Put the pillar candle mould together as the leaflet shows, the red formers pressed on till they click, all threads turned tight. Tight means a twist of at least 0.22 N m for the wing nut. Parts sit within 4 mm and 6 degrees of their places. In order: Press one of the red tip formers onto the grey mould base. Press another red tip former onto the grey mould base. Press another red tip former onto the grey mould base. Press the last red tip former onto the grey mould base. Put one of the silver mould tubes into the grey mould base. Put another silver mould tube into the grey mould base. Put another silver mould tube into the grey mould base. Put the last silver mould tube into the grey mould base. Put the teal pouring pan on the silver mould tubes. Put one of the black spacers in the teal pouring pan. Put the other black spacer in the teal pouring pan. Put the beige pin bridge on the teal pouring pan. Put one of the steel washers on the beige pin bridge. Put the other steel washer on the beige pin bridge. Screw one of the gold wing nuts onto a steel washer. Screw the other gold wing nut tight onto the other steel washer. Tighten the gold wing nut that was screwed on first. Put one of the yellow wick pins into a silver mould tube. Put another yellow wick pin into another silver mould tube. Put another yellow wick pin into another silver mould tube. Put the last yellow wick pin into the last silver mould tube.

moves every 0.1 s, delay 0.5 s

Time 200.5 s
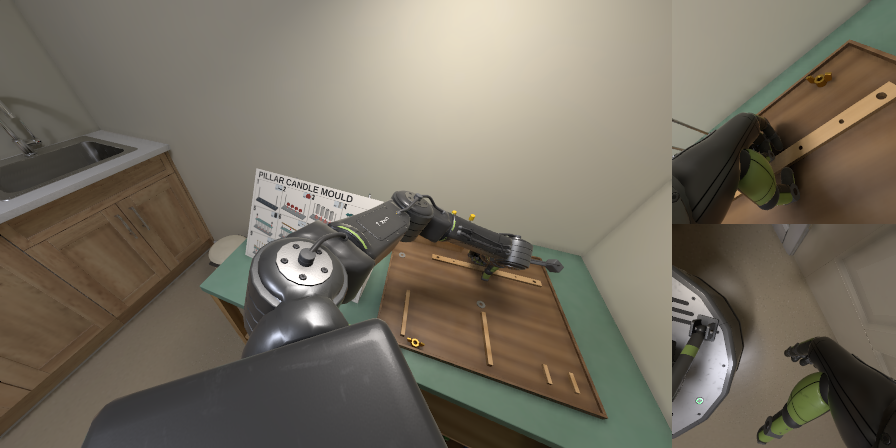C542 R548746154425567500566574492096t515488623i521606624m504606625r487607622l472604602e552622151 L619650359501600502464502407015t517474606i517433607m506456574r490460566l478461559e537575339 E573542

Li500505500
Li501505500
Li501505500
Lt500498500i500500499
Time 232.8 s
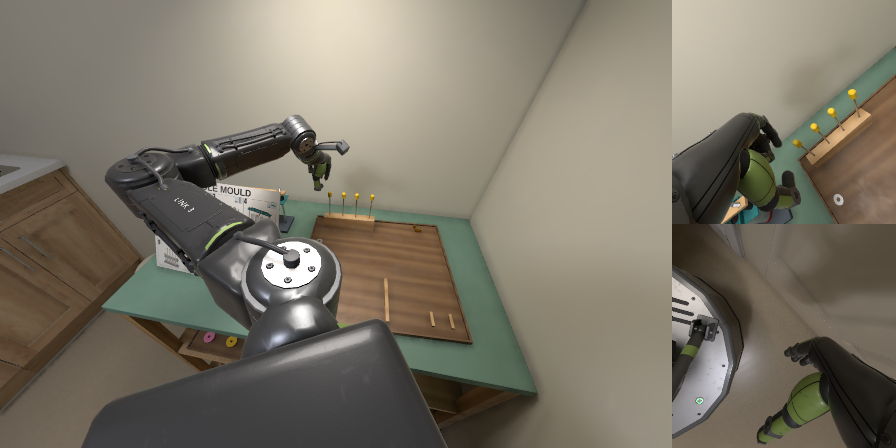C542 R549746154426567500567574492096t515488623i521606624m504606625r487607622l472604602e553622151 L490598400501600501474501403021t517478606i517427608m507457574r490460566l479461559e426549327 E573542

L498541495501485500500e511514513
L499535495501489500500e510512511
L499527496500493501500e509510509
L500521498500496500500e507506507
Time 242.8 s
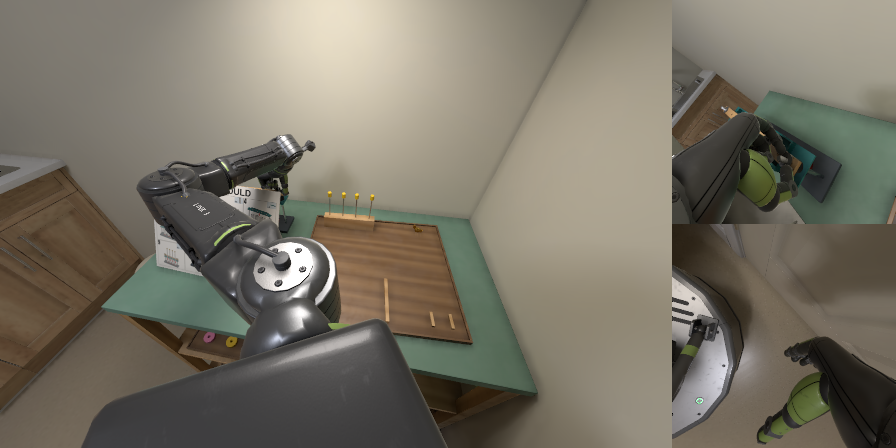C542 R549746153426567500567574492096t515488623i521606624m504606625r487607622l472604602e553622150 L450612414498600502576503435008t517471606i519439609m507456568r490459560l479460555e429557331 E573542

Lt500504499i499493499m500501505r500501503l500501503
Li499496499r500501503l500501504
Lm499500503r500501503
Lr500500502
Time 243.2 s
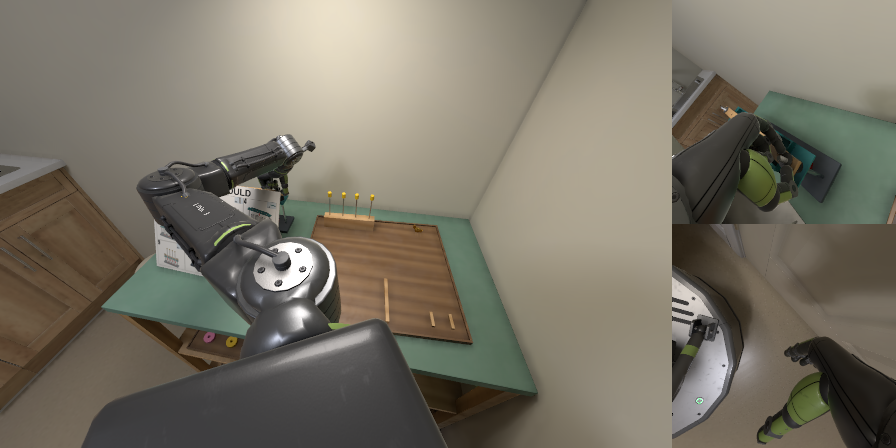C542 R549746153426567500567574492096t515488623i521606624m504606625r487607622l472604602e553622150 L450612414498600502576503435010t517472607i518438609m507456568r490459560l479460555e429557331 E573542

L502497499t500499500m500500501r500500502
L502491499m500500501
L504484499
L512481498
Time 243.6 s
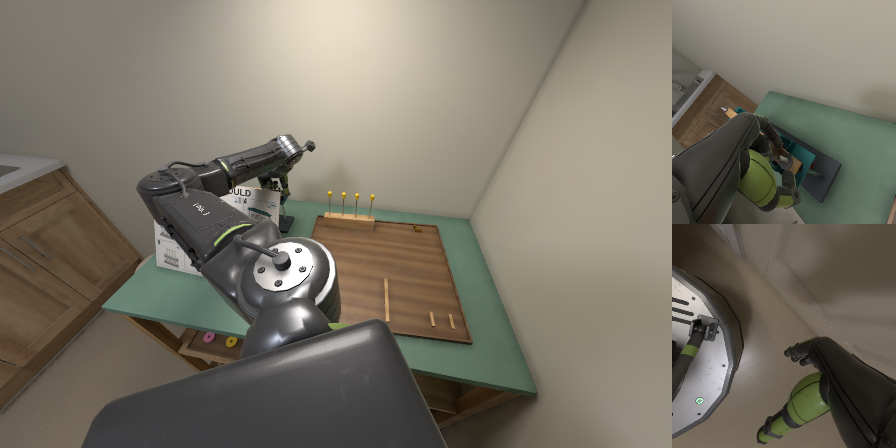C542 R549746153426567500567574492096t515488623i521606624m504606625r487607622l472604602e553622150 L450612414498600502576503435020t517478606i517429608m507457572r490460563l478461558e429557331 E573542

L520482497
L523487498
L522492498
L514496498
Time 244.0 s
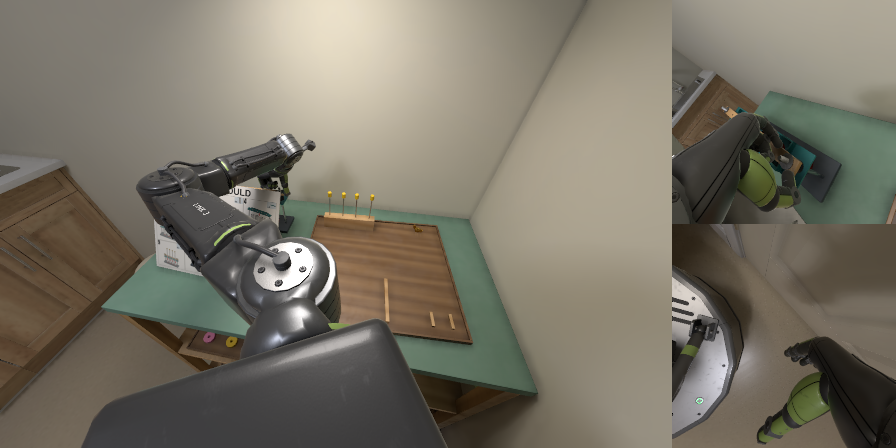C542 R549746153426567500567574492096t515488623i521606624m504606625r487607622l472604602e553622150 L450610414498600502576503435020t517478606i517429608m506457574r490460566l478461559e429557331 E573542

hold
hold
hold
Lt500501502i500499502
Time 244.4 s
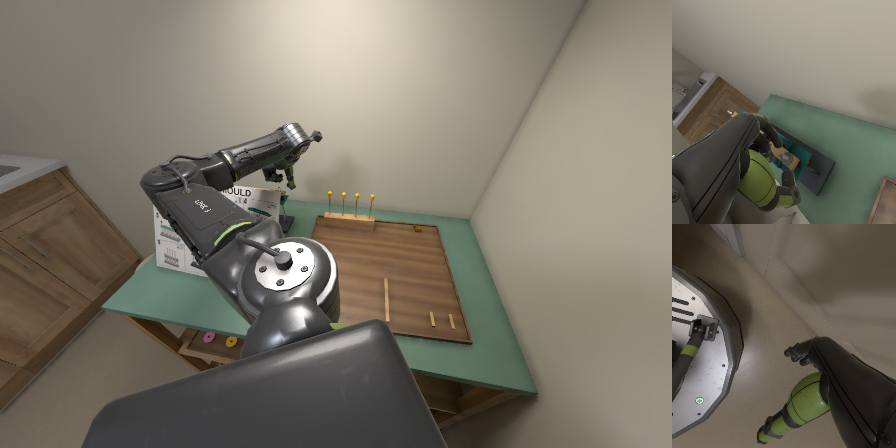C542 R549746153426567500567574492096t515488623i521606624m504606625r487607622l472604602e553622150 L457604413498600503576503435020t517477606i517429608m506457574r490460566l478461559e431556333 E573542

Lt500505509i498492510
Lt501517516i498480516
Lt501528515i499473513
Lt501528507i500480505
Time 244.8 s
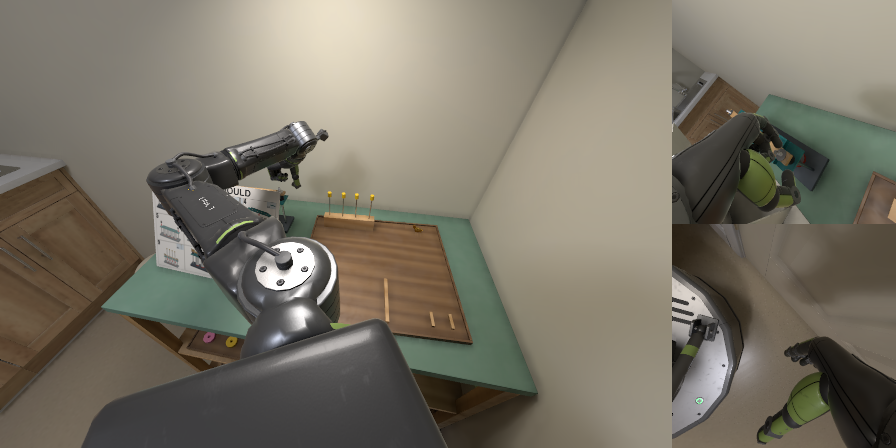C542 R549746153426567500567574492096t515488623i521606624m504606625r487607622l472604602e553622150 L460603413498600502576503435020t517477606i517429608m506457574r490460566l478461559e432555335 E573542

Lt498516501
Lt497507499i500495499
hold
hold
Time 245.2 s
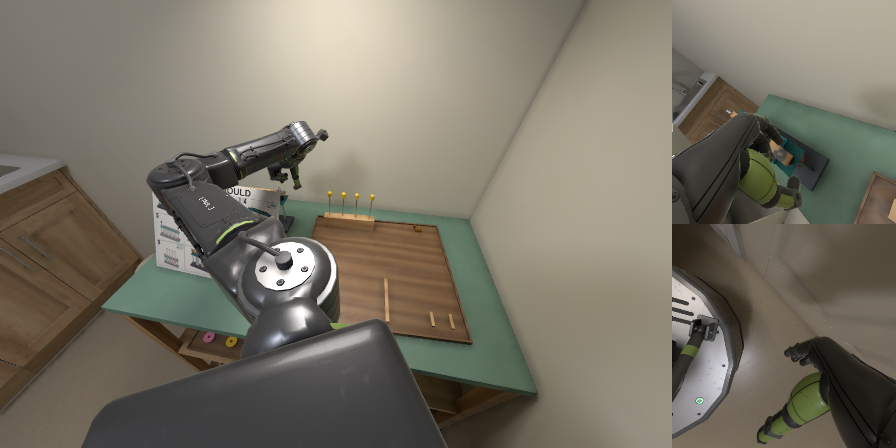C542 R549746153426567500567574492096t515488623i521606624m504606625r487607622l472604602e553622150 L460603413498600502576503435040t518489620i515412622m506457574r490460566l478461559e432555335 E573542

hold
L516498498500506500500t500489501i500511501
L532497497500512500500
L545496496500517501500t500486501i500514501e509502509
L552496496500521500500t499488500i500513500
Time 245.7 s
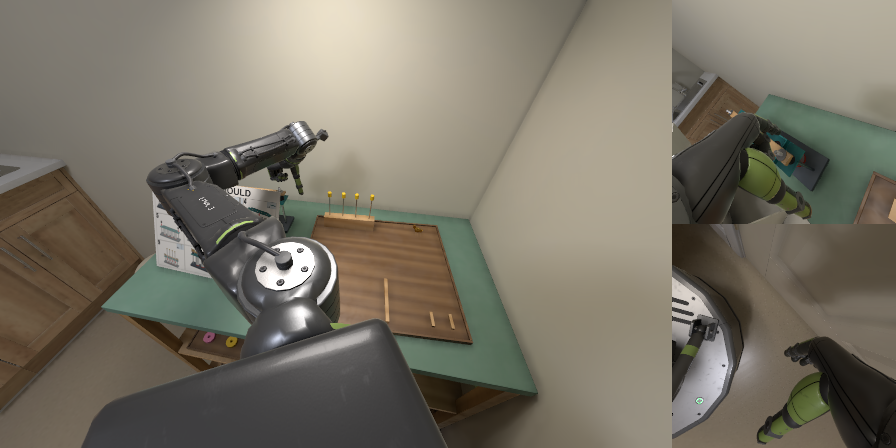C542 R549746153426567500567574492096t515488623i521606624m504606625r487607622l472604602e553622150 L460603413498600502576503435071t515512623i515395624m506457574r490460566l478461559e432555335 E573542

L555497495499524500500t499488500i500513500
L555497495499526500500t500488500i500512500
L555497495500527500500t500489500i500510500
L553497495500527499500t500491500i500505500
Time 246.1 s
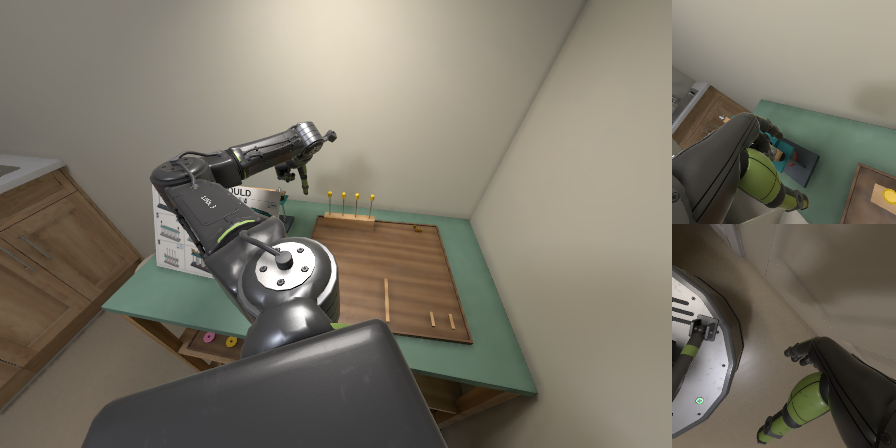C542 R549746153426567500567574492096t515488623i521606624m504606625r487607622l472604602e553622150 L469603412498600503568503427055t516501624i515406625m506457574r490460566l478461559e433555336 E573542

L551498495499527499500t500502500e515502510
L550498495499527500500t500498499i500507499m500500499r500499499l500500499e515503511
L549499495500527500500t500497500i500502500m501500500r500499500l501500500
L548500495500527499500t500496500i500503500m500500499
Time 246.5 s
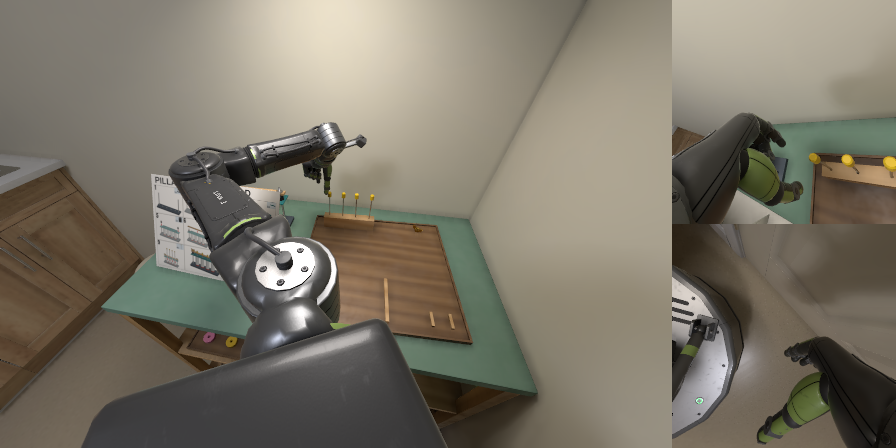C542 R549746153426567500567574492096t515488623i521606624m504606625r487607622l472604602e553622150 L492602410499600502537502407033t515487625i515422625m506457574r490460566l478461559e438555340 E573542

L548502495500527499500i500499500m500500501r500500501l500500501
L548505495500527500500i500499500
L547510495500526500500
L546514495499527499500
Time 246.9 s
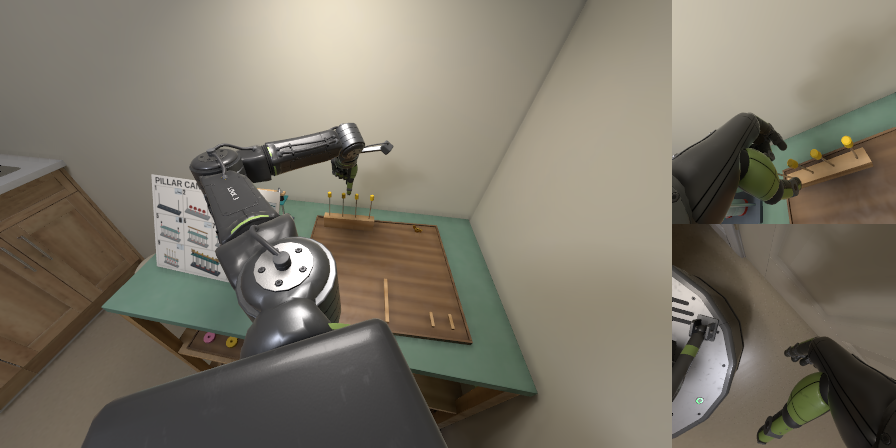C542 R549746153426567500567574492096t515488623i521606624m504606625r487607622l472604602e553622151 L514601409499600501498501400025t515482624i515428625m506457574r490460565l478461559e445555345 E573542

L545519495499527499500
L544523496500526500500
L544528495500527500500
L543532495499527499500
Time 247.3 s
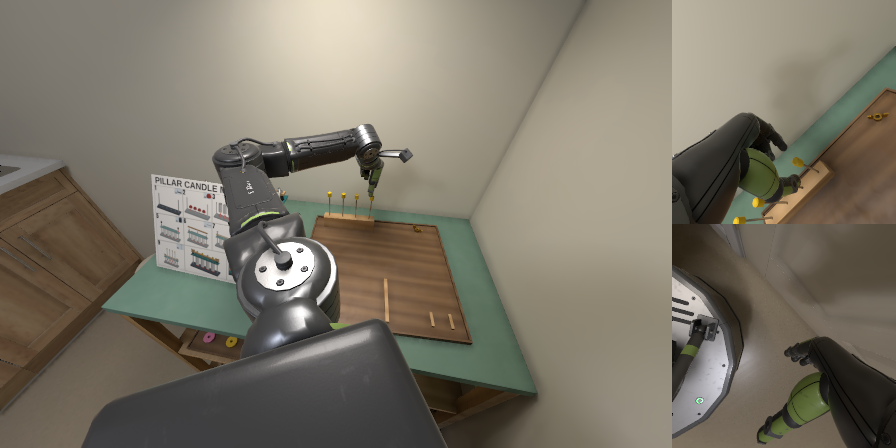C542 R549746153426567500567574492096t515488623i521606624m504606625r487607622l472604602e553622151 L534603407500600501459501409023t515480625i515427625m506457574r490459566l478461560e453554350 E573542

L540535495499525499500
L538536495500523499500
L533533496500520499500
L527528497500516499500e539512500
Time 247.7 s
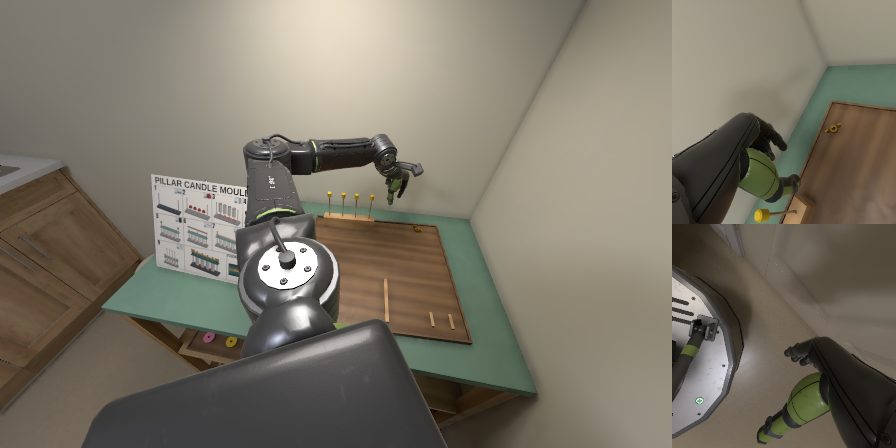C542 R549746153426567500567574492096t515488623i521606624m504606625r487607622l472604602e553622151 L554613405499600500427500432023t515480625i515427625m506457574r490459566l478461560e466554356 E573542

L518524497500510499500
L511518498501506499500
L504511498
hold
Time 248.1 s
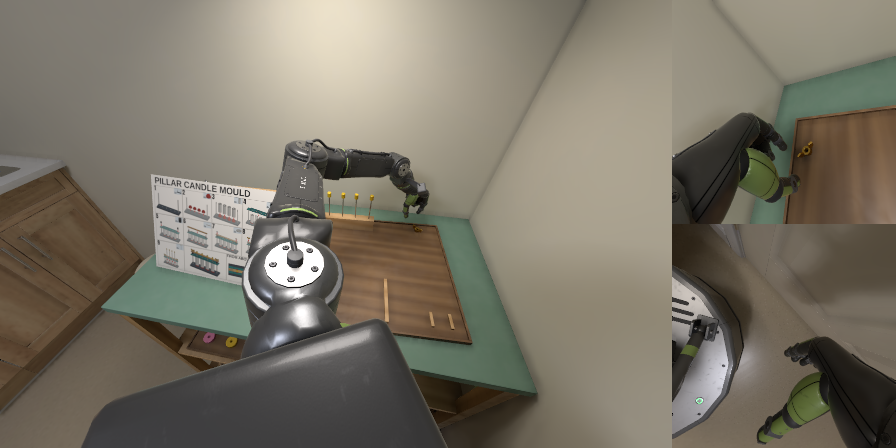C542 R548746153426567500566574492096t515488623i521606624m504606625r487607622l472604602e552622150 L570628403499600499407499463023t515480625i515427625m506457574r490459566l478461560e484557359 E573542

hold
hold
hold
hold
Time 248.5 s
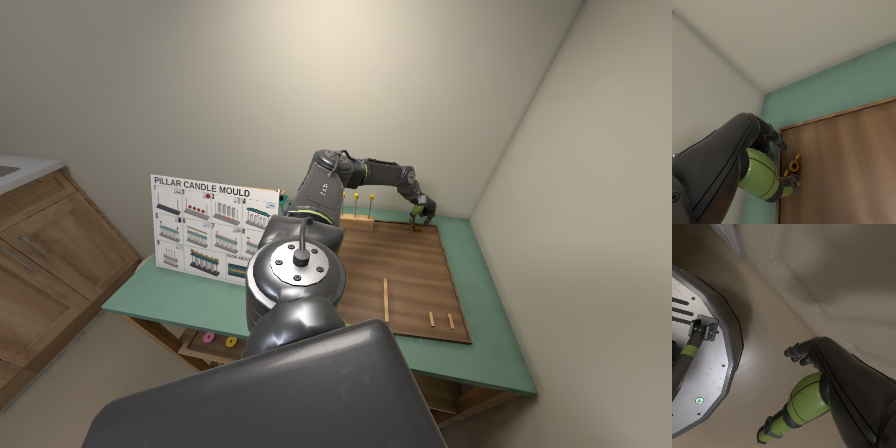C542 R548746153426567500566574492096t515488623i521606624m504606625r487607622l472604602e553622150 L578637403500600500403500476023t515480625i515427625m506457574r490459566l478461560e496562358 E573542

L499498499
L498498499
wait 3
L500502501
L499508504500499500500
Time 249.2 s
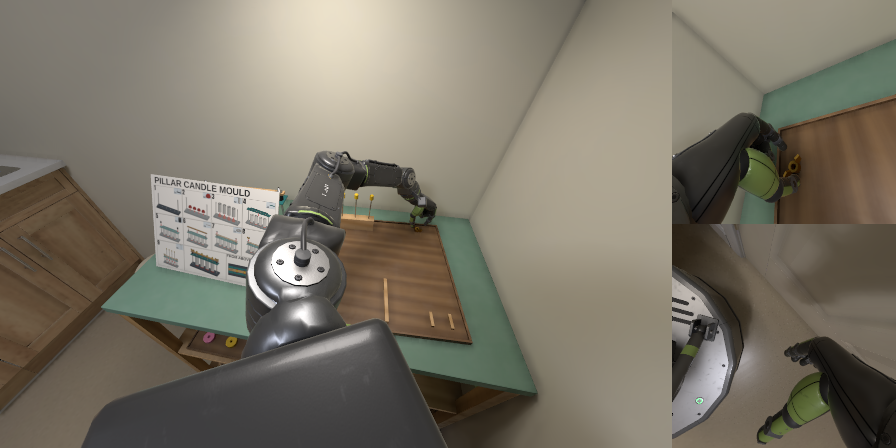C542 R548746153425567500566574492096t515488623i521606624m504606625r487607622l472604602e553622150 L578638403500600500403500476023t515480625i515427625m506457574r490459566l478461560e497562358 E573542

L499513505500498500500
L499514503
L500513501
L500509500
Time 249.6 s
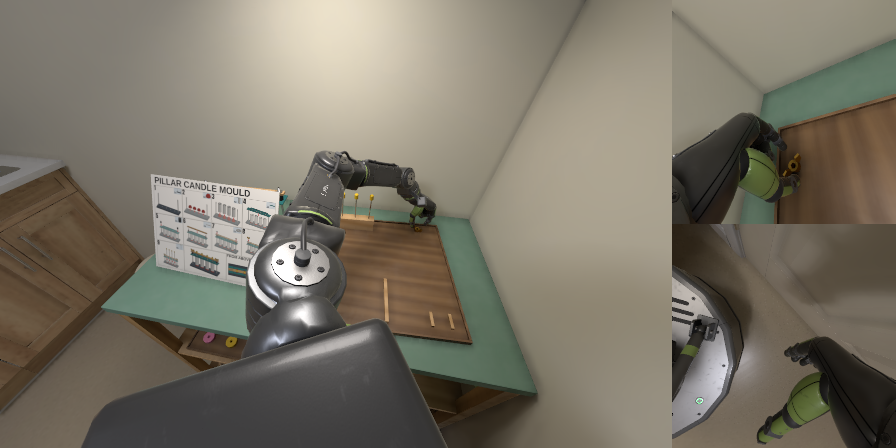C542 R548746153426567500566574492096t515488623i521606624m504606625r487607622l472604602e553622150 L577638403500600500403500476023t515480625i515427625m506457574r490459566l478461560e497562358 E573542

L500505499
L499503498
hold
L499503499
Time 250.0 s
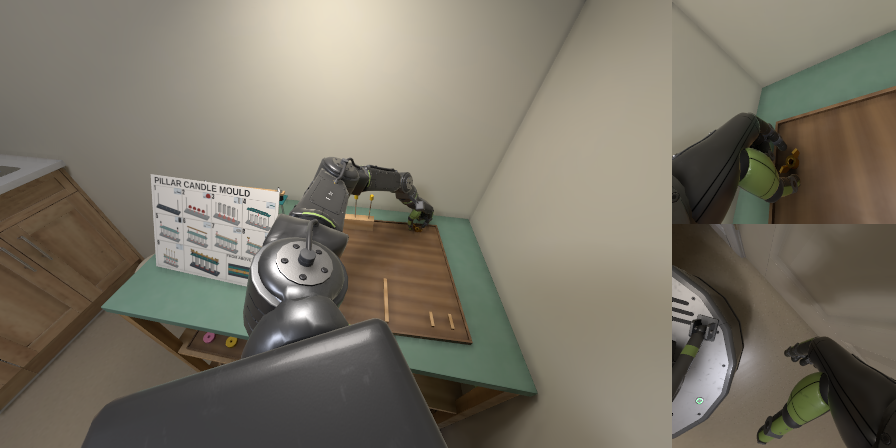C542 R548746153425567500566574492096t515488623i521606624m504606625r487607622l472604602e553622150 L577644405500600500403500474023t515480625i515427625m506457574r490459566l478461560e500565357 E573542

Lt501499500
hold
hold
L499499499t501494500i500504500
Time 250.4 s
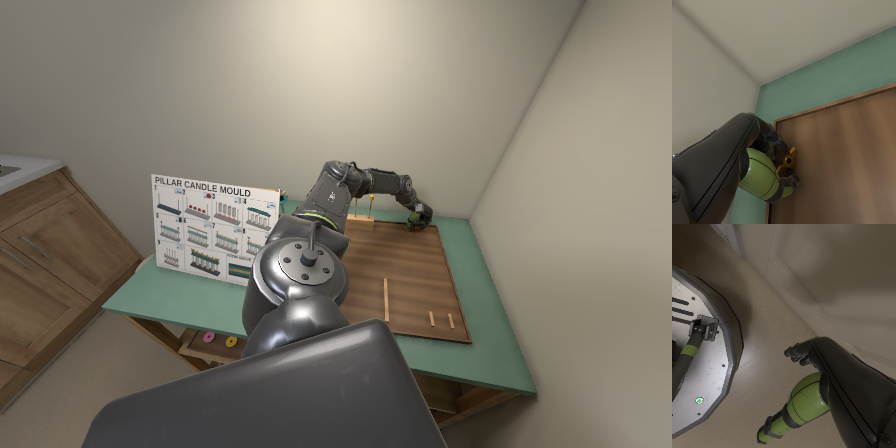C542 R549746154426567500567574492096t515488623i521606624m504606625r487607622l472604602e553622151 L578645406500600500404500474023t514480624i515427625m506457574r490459566l478461560e502567357 E573542

L498498499
Lt500495500i500504500
Lt500496500i500504500
L499498499t500496500i500504500
Lt500496500i500504500
Lt500495500i500504500
Li500504500
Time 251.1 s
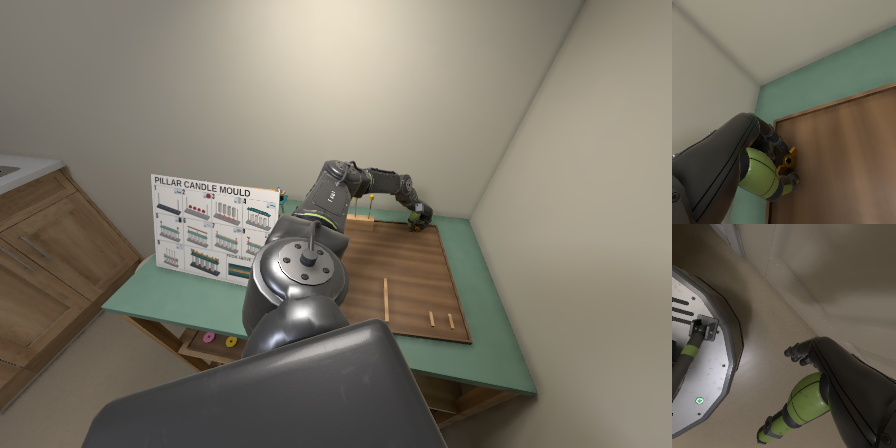C542 R548746153425567500566574492096t515488623i521606624m504606625r487607622l472604602e553622150 L577645406500600500403500474018t515476624i515429625m506457574r490459566l478461560e501567357 E573542

Lt499495500i500505500
Lt499495500i500505500
L499498499t500497500i500501500
L499498499t501495498i501505498m500500499r500500499l501500499
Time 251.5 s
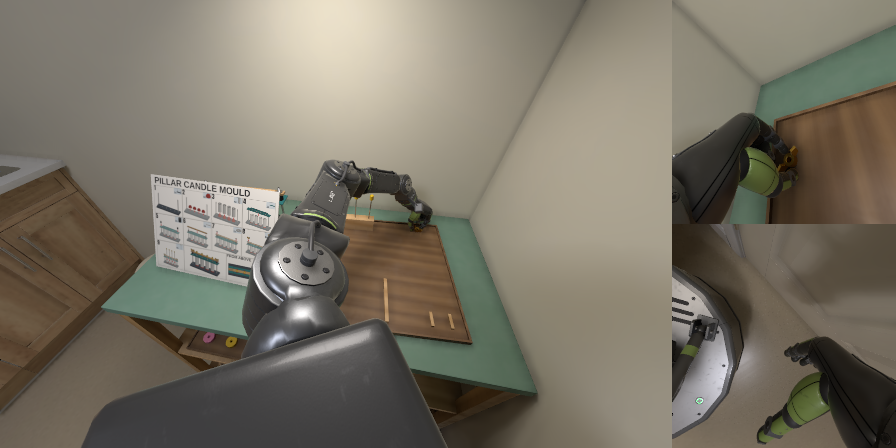C542 R548746153426567500566574492096t515488623i521606624m504606625r487607622l472604602e553622150 L577645406500600500403500474011t516471625i515434625m506457574r490459566l478461560e501567357 E573542

L499494499t501490496i501511496m500500497r500500497l501500497
L499490499t501486495i502515495
L499484499m500500497r500500497l501500497
L500480498i502513496m500500497r500500497l501499497
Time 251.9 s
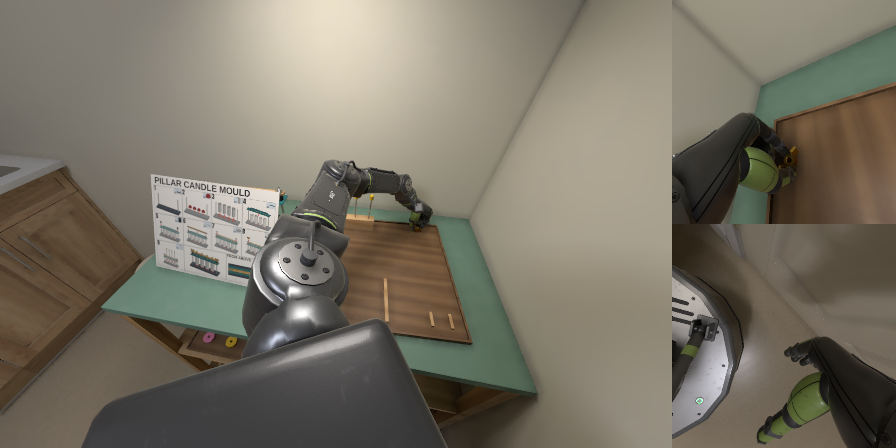C542 R548746153426567500566574492096t515488623i521606624m504606625r487607622l472604602e553622150 L577645406500600500403500474005t515467625i515437626m506457574r490459566l478461560e501567357 E573542

L499485499m500500497
Lm500500497r500500497l500500498
Lm500500497l500500498
Lt502486496m500500497r500499497l500500498
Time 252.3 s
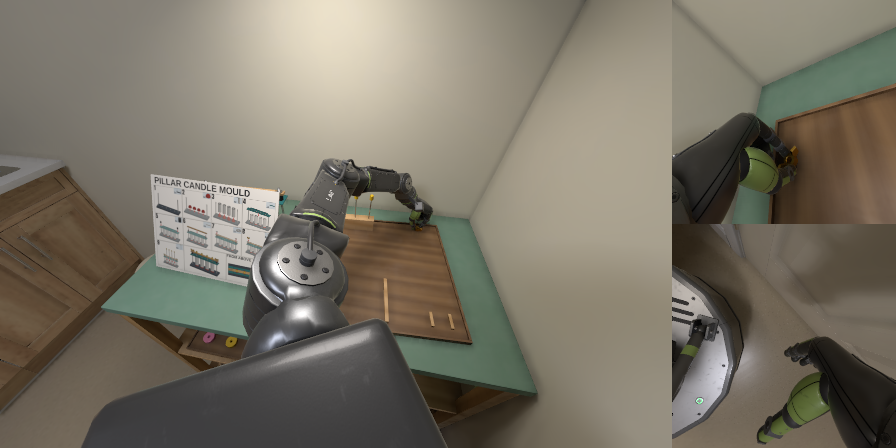C542 R548746153425567500566574492096t515488623i521606624m504606625r487607622l472604602e553622150 L577643406500600500403500474003t515466624i515439625m506456572r490460564l479461557e500566357 E573542

L498496499t502487496i502512496m500500497r500499497l500499498
L492485499500497500500t502489497i502511497m500500497
L484472500500494500500t501490497i501510497r500499498l500499499
L475462501500489500500t501491497i501509497m500499498l500499499
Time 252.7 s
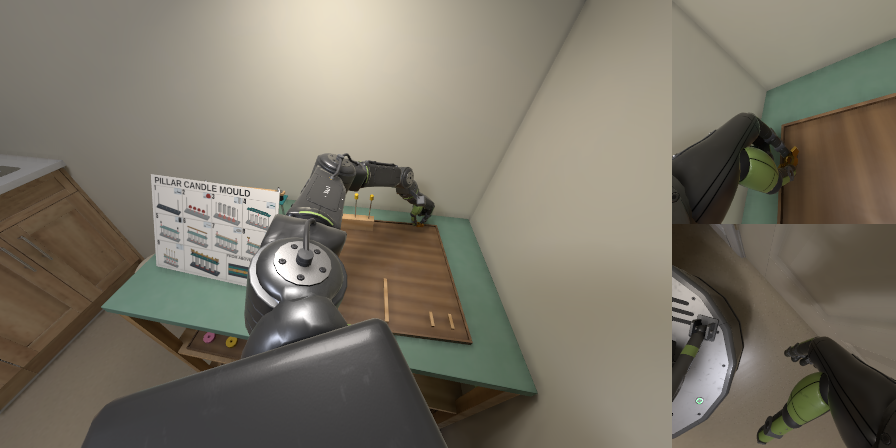C542 R548746153426567500566574492096t515488623i521606624m504606625r487607622l472604602e553622150 L577638406500600500403500474003t515466624i515439625m507456569r490460561l479460554e498564358 E573542

L468457501500485500500r499499499
L464453501500482500500r499499499
L462451501500480500500i501508498
L459452502500478500500t500492498
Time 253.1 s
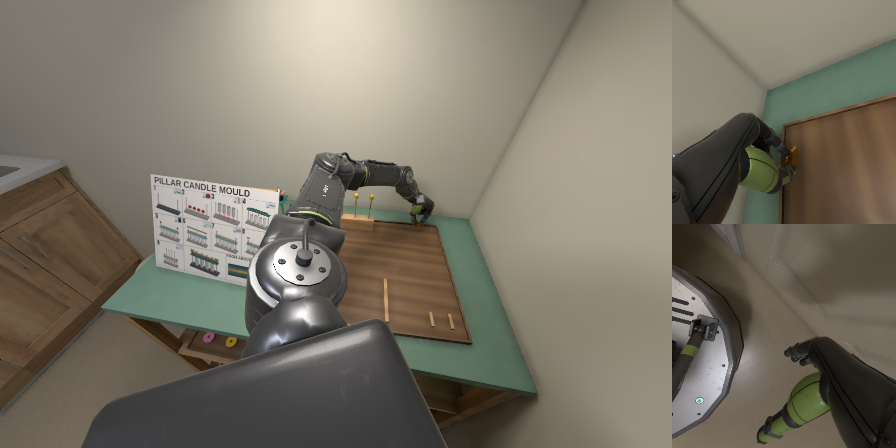C542 R548746153425567500566574492096t515488623i521606624m504606625r487607622l472604602e552622150 L576637406500600500404500472003t515466624i516439625m507456565r490459557l479460552e496562358 E573542

L457453502500477500500
L453457502499476500500t501492498r500499500
L450461502499476500500e466504486
L445468503499475500500e468507484
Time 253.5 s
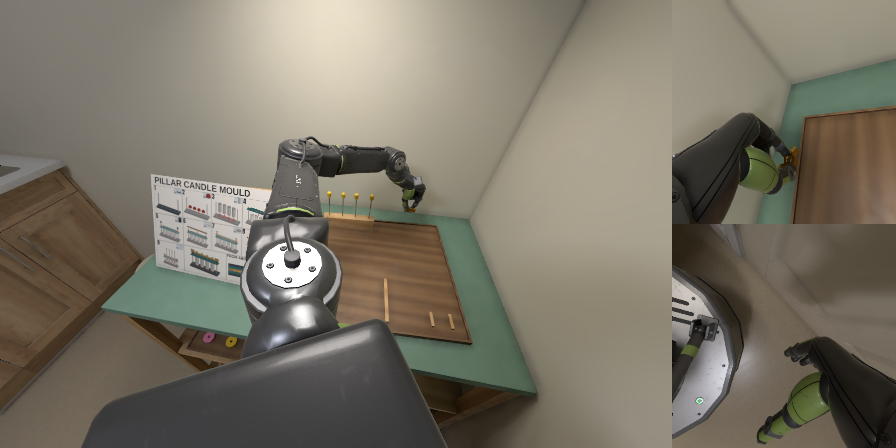C542 R548746153426567500566574492096t515488623i521606624m504606625r487607622l472604602e553622150 L564619406501600500411501454004t515466624i515439625m507455563r490458556l478459551e478555358 E573542

L443475503500474500500e469507484
L440483503500474500500e469505482
L439490503499475500500e470505480
L438495503499475500500e472505479
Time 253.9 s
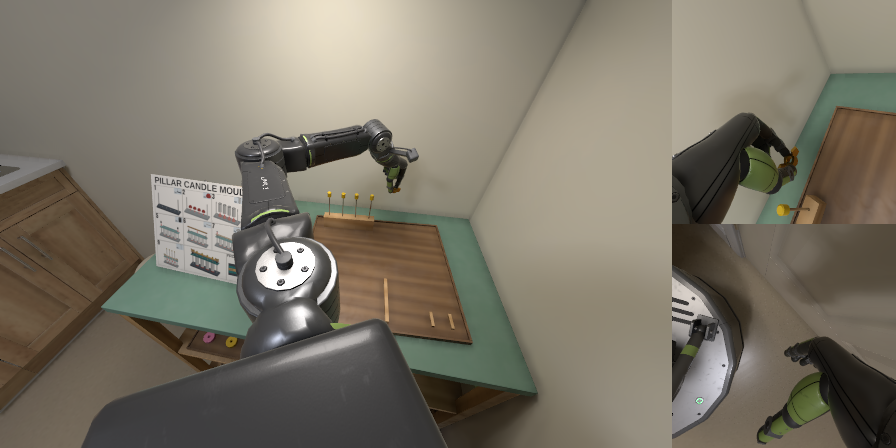C542 R548746153426567500566574492096t515488623i521606624m504606625r487607622l472604602e553622150 L546600407502600500432501427004t515466624i515438625m507455563r490457556l478459551e461554354 E573542

L439498503500475500500e474504479
L438501503500475500500e475502478
L439502503500476500500e478502479
L439503503500477500500e481502480
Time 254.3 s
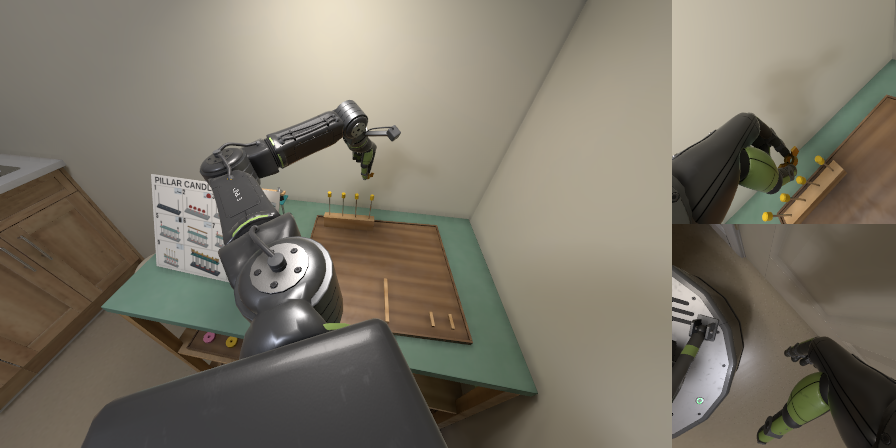C542 R549746153426567500566574492096t515488623i521606624m504606625r487607622l472604602e553622150 L522589409504600501463502407004t515466624i515438625m507455563r490457556l478459551e447556347 E573542

L440504503500478500500e483504480
L443505503500480500500
L448506503500483500500
L456506502500486500500
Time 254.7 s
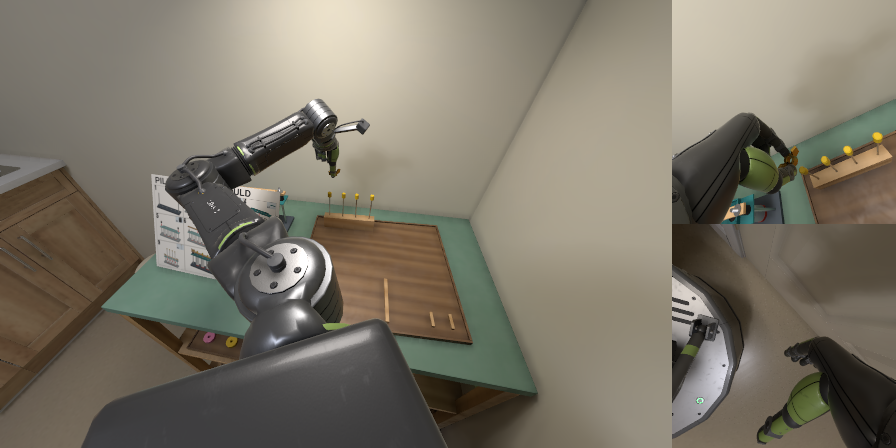C542 R549746153426567500567574492096t515488623i521606624m504606625r487607622l472604602e553622150 L495589411504600502500502400004t515466624i515438625m507455563r490457556l478459551e435558337 E573542

L464507501500489500500
L474510501500493501500
L483511501501496501500
L493507500
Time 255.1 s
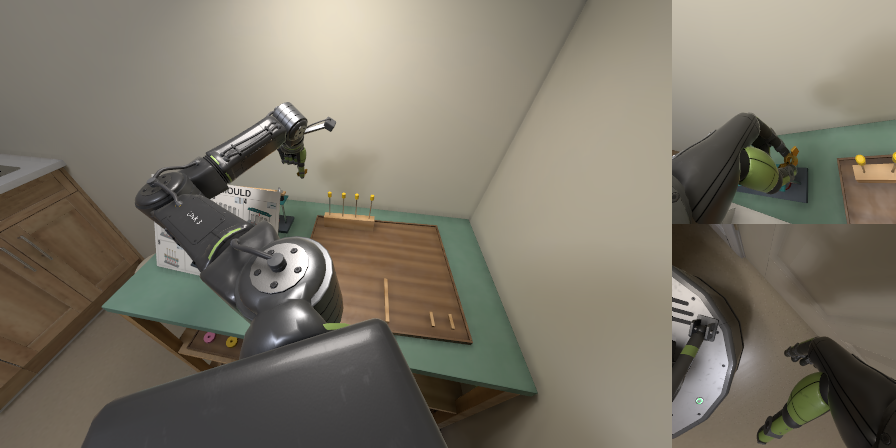C542 R549746153426567500567574492096t515488623i521606624m504606625r487607622l472604602e553622151 L469591412504600504532502405004t515466624i515438625m507455563r490457556l478459551e428560329 E573542

L499501499500499500500
hold
hold
hold
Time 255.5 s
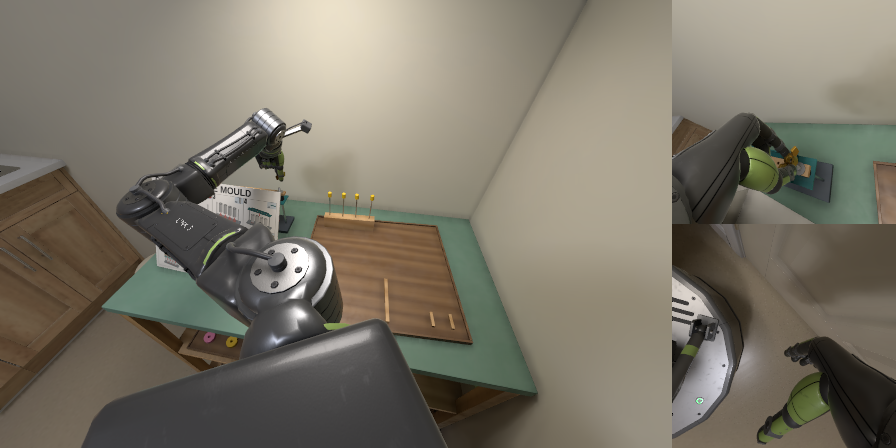C542 R549746153426567500567574492096t515488623i521606624m504606625r487607622l472604602e553622151 L453595413504600504547502412004t515466624i515438625m507455563r490457556l478459551e424560324 E573542

hold
L502499500
L503499500
hold
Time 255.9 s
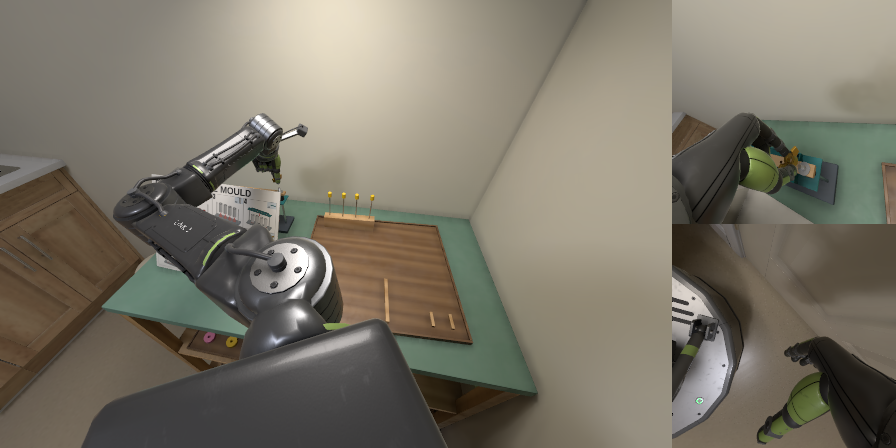C542 R549746153426567500567574492096t515488623i521606624m504606625r487607622l472604602e553622151 L450597414504600505549502413004t515466624i515438625m507455563r490457556l478459551e424561323 E573542

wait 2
L502503499500500501500
L502507498500500502500
L501508498
L501506499e500506499
